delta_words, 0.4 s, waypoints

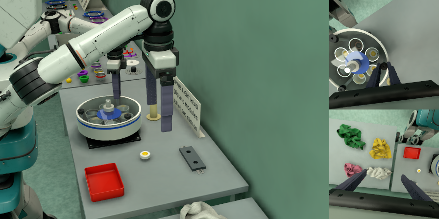R -14 463 855, 0 100 0, -27 0 96, 128. L -202 744 1538, 0 100 0, 7 0 100, 24. Camera 866, 0 47 88, 100 0 0

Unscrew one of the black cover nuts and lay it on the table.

R right 0 L down 1 ccw 15 close 10
